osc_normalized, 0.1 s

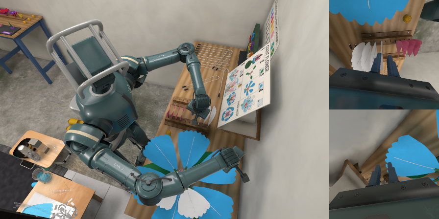R 645 -57 1044, 27 38 -89, -47 -75 -46, 20. L 431 170 1021, -10 29 -95, -94 28 19, 17. Base. Camera 453 -434 1877, -19 56 -81, 96 28 -3

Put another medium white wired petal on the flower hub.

[0.000, 0.000, 0.000, 0.000, 0.000, 0.000, 0.63, 0.013, 0.002, -0.038, 0.023, -0.006, -0.035, 0.68, 0.000, 0.000, 0.000]
